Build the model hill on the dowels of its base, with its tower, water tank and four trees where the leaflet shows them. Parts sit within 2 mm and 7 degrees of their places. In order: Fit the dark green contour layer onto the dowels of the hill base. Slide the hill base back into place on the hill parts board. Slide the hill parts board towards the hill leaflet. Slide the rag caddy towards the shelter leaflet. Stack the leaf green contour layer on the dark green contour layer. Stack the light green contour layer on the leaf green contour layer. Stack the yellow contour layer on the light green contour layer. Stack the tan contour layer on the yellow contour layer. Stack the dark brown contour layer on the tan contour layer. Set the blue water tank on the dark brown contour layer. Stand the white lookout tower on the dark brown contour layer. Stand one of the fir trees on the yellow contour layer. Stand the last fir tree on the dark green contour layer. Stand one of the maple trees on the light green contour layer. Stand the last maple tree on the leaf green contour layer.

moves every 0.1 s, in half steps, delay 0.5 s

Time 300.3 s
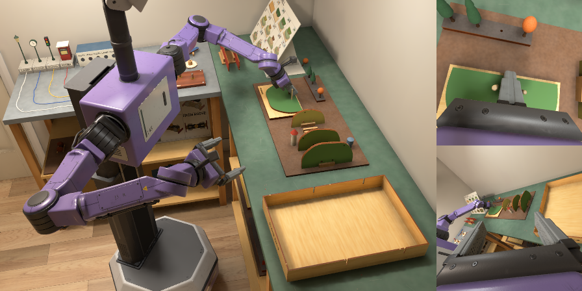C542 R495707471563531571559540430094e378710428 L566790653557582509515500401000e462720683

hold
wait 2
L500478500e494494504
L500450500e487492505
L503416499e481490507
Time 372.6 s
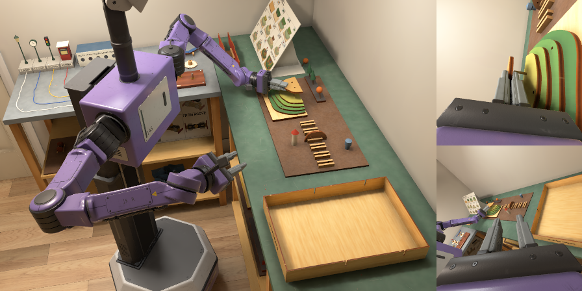C542 R500710468563531571559540430030e383708428 L556776648590500456500600500007e447719686

L500510500
L500506500502500501500
hold
hold
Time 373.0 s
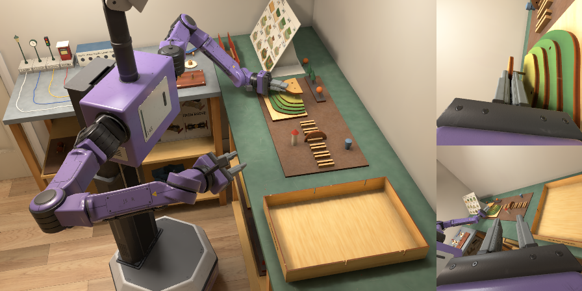C542 R500710468563531571559540430030e383708428 L556778648590500455500600500007e448720685

hold
L500500500500500500512
hold
hold
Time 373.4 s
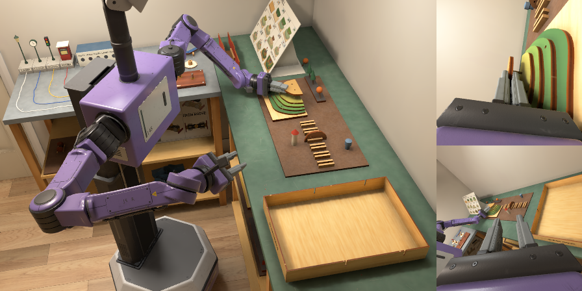C542 R500710468563531571559540430030e383708428 L556779648590500456500600500007e449720685

hold
L497500501
L481504509
L464508517
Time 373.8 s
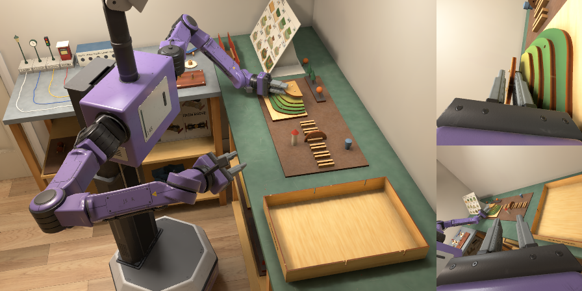C542 R500710468563531571559540430030e383708428 L556779648590501456500600501019e449720685

L453510523
L453510523
L466508517
hold
L492502503
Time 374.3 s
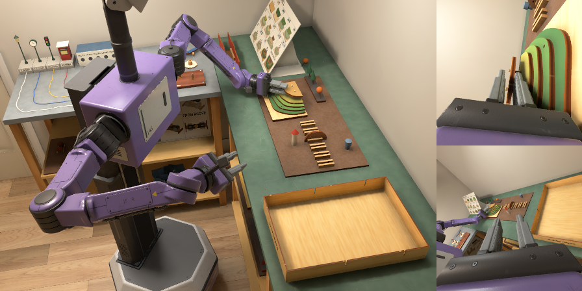C542 R500710468563531571559540430030e383708428 L555780649590500456500600500019e448719686

L497500501
hold
hold
L500490500494494504500
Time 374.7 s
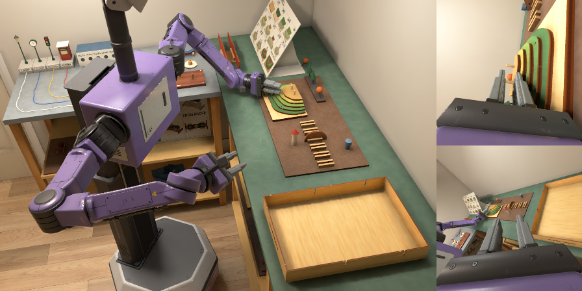C542 R500710468563531571559540430030e383708428 L549781652590500456500600500019e444718686

L501482503487488509500
L503472503480480515500
L505466504475474522500
L507462499471470524500
L509464495470470528500
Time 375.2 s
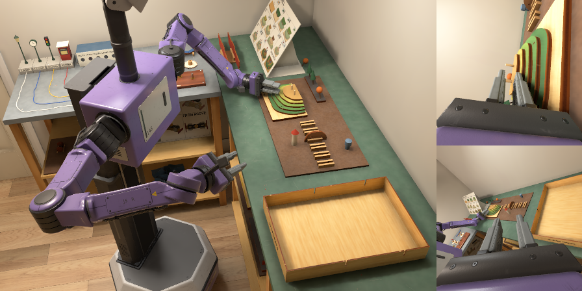C542 R500710468563531571559540430030e383708428 L548781652590501456499600500019e444718686

L511466490468468527500
L514470484468470527500
L518476475466470526500
L524482467465470528500
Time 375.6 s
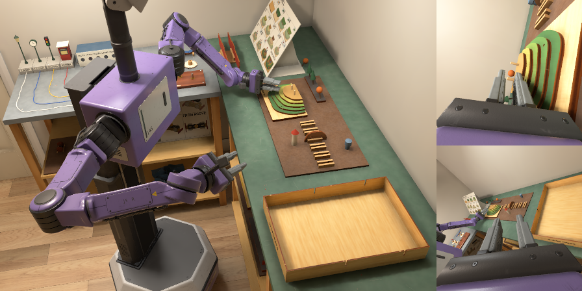C542 R500710468563531571559540430030e383708428 L549777652594505467491599488019e438717686

L528490458467470529500
L533500451467468529505
L539512438467468529500
L545520430466468531500
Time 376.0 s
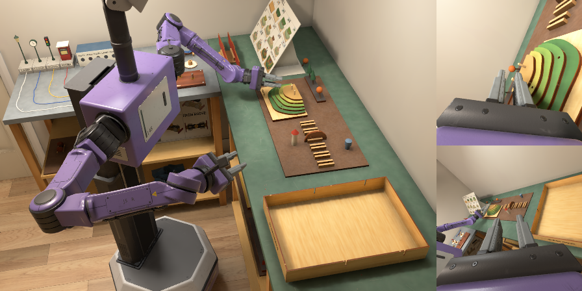C542 R500710468563531571559540430030e383708428 L551772651597514481481594470019e432717685

L547524420468468532500
L549524417468468532500
L543524414469468530500
L539520412467468529500
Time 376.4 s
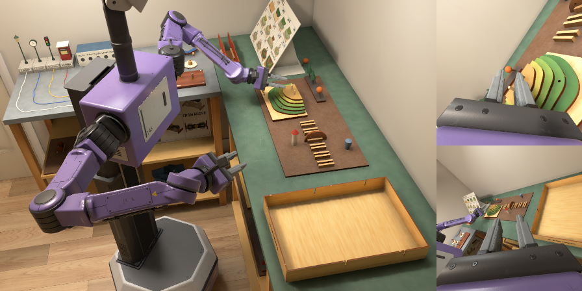C542 R500710468563531571559540430030e383708428 L556770644597525493475584451024e441714686

L534516410467468529500
L528512409469468530500
L522508407469468530500
L518504407469468530500
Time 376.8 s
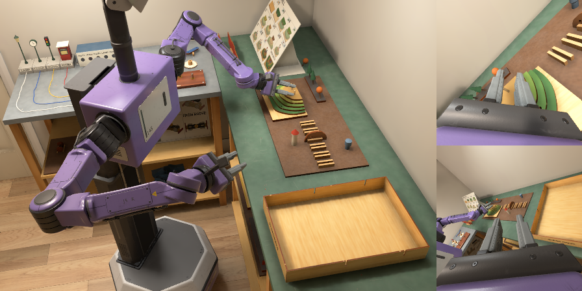C542 R500710468563531571559540430030e383708428 L563774632592539503473570434024e458716684

L511500406467468529500
L507496407468468527500
L503492407468468527500
L499490405468468527500
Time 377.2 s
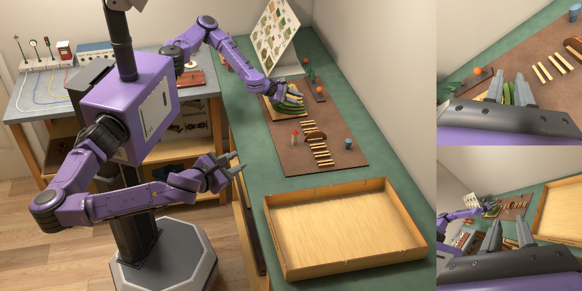C542 R500710468563531571559540430030e383708428 L568776619584553510476554419024e475719677

L497490409467468529500
L498492411467468529500
L499500419467468529500
L502508427468468527500
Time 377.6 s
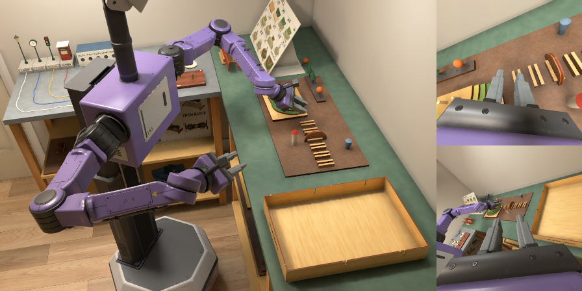C542 R500710468563531571559540430030e383708428 L570776605573567513484536408024e488719668

L506520439471470526500
L510528454471472524500e528518458
L511532470478478521500e518522471
L512530483482482516500
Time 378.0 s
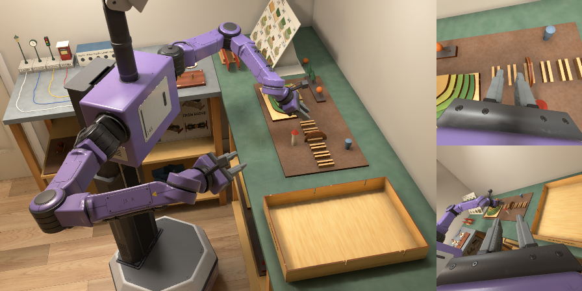C542 R500710468563531571559540430030e383708428 L570775592560579512495519402024e498719659

L508522493
L503514497493494506500
hold
hold
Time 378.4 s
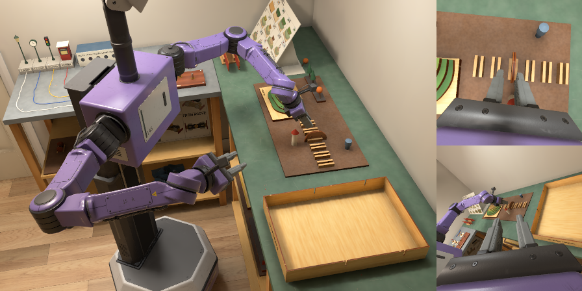C542 R500710468563531571559540430030e383708428 L571778584548588508509504401024e503720652

hold
hold
L509514504
L515530505501500498500
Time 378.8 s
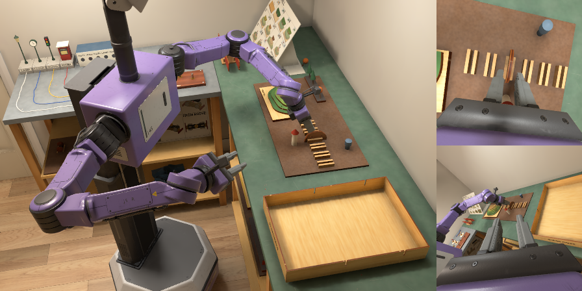C542 R500710468563531571559540430030e383708428 L572781583543590506514500401024e503722650

L520540505
L519538502
L513528501
hold
hold
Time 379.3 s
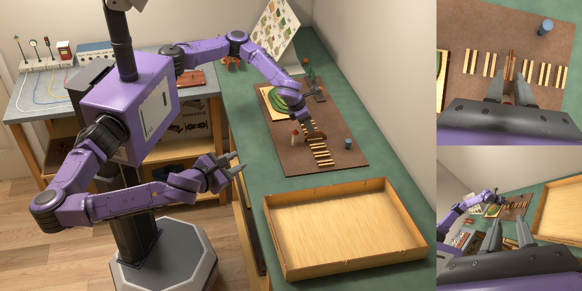C542 R500710468563531571559540430030e383708428 L573782583543590506514500401024e503723650

L500502500500500500476
L500500500
hold
hold
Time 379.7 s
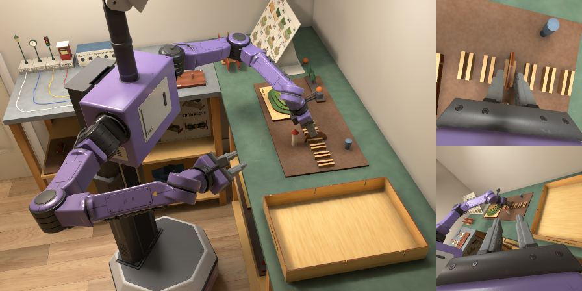C542 R500710468563531571559540430030e383708428 L575787583544590506514500401024e504725648

L502496501
L501476503
L502454505503502499500
L501446522510510492500
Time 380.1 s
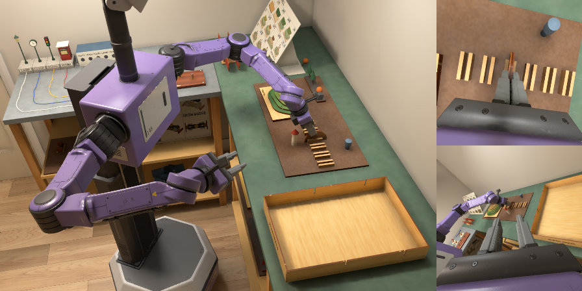C542 R500710468563531571559540430030e383708428 L575788583544590506514500401007e504725648

L503450543520518485500
L503466561529524480500
L506476569532528477500
L507482571535528476500
L509484572536530474500
L509484572536530474500
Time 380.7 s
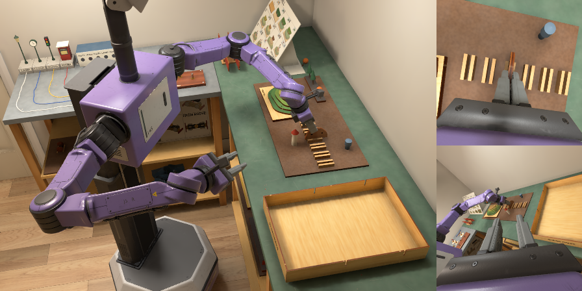C542 R500710467563530571559540430030e383708428 L575782585545589507512502401007e503722651

L507484571536530474500
L506484570536530474500
L504486570536530474500
L500486568536530474500
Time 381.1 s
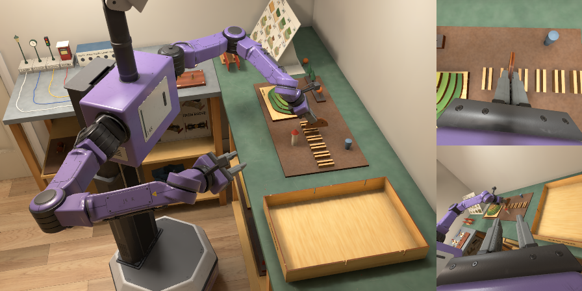C542 R500710468563531571559540430030e383708428 L576778595557581514499517402007e499720657

L497488569534530474500
L494488567534528474500
L489488568534528474500
L486488566536528474500
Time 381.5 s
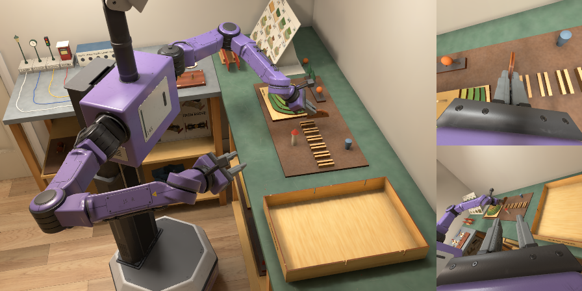C542 R500710468563530571559540430030e383708428 L577776605569570518487536408007e492719664

L483490567535530476500
L479492565535530476500
L477494566536530474500
L473494565534530474500
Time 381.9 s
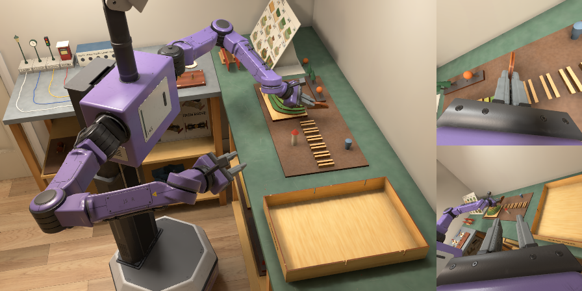C542 R500710468563530571559540430030e383708428 L577774616581556517480554418007e484719672

L469496563536530474500
L468494562536530474500e426486528
L463498562536530474500e426482524
L461498562536530474500
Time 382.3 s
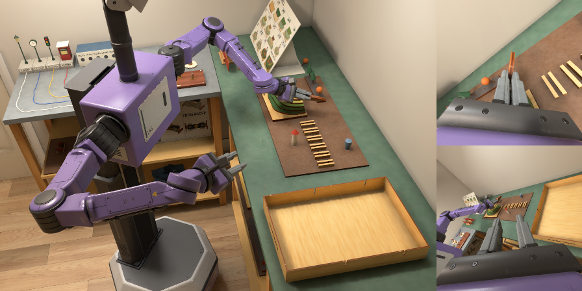C542 R500710468563530571559540430030e383708428 L575772625589543513476570433007e473719678

L459498561536530474500
L460500559535530476500
L462504555535530476500
L464508552535530476500
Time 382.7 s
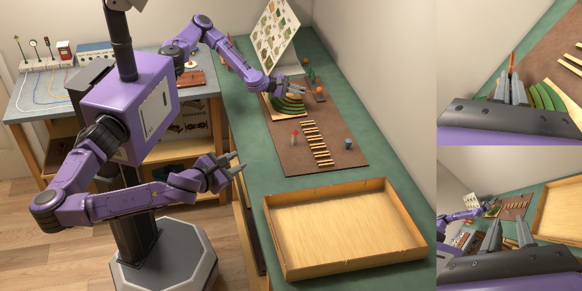C542 R500710468563530571559540430030e383708428 L571771635596528505478584451007e461718683

L467512544536530474500
L471518535533530475500
L477522527530528476500
L484524515525524483500
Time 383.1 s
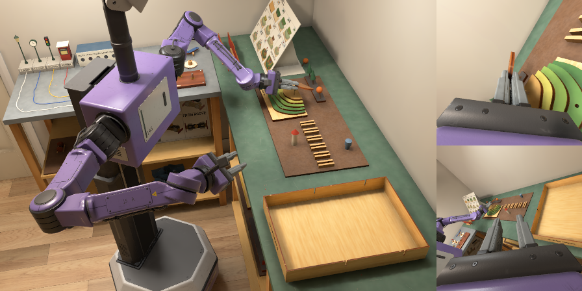C542 R500710468563530571559540430030e383708428 L565771644599515494484594470007e451716685

L491522505519518487500
L496514500512512492500
hold
L498502499503502497500
